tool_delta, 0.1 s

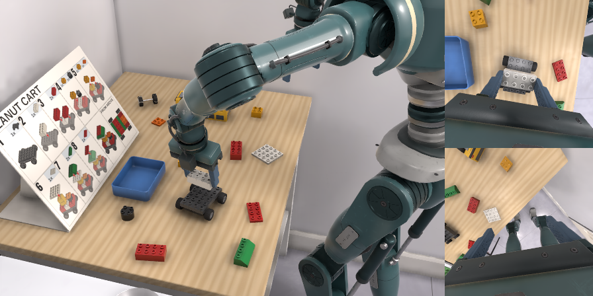R 220 626 1216, 0 100 0, 76 0 66, 110. L -45 752 910, 12 97 22, 87 0 -49, 62. Base. Camera 840, 0 59 81, 100 -1 0

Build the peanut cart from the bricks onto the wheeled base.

R500500500 L496500517500500500489 B500500500
